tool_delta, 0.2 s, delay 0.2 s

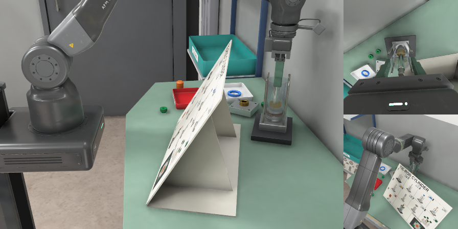R 290 364 971, 0 100 0, -29 0 -96, 57. Base. Camera 531, -1 44 90, 100 2 0

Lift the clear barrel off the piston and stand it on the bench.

R500500451500500500490 B500500500
